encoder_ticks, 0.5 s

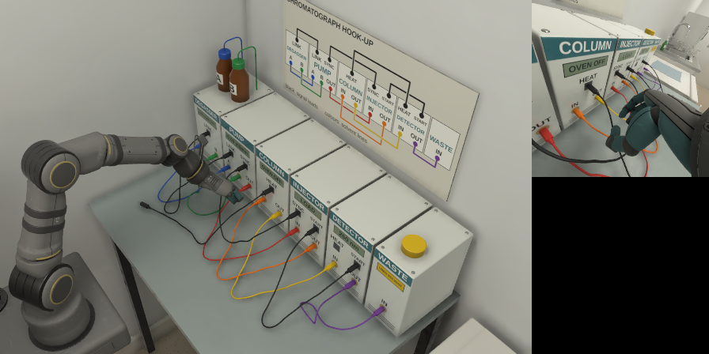R joints -28 19 -16 104 136 -43 -53, 556 20 139, 40 15 -90, 24 -97 -6, 9, tips 15 24 90, 15 55 91, 6 37 62. Torso joints 537. Base. Camera 20 -854 1163, 44 59 -68, 79 -61 -1
1735,2260,1861,3233,3592,1562,1449,9,15,24,90,15,55,91,6,37,62,537,0,0,2048

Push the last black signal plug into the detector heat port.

1698,2051,1938,3509,3522,1829,1296,10,15,23,90,15,55,91,6,37,62,537,0,0,2048
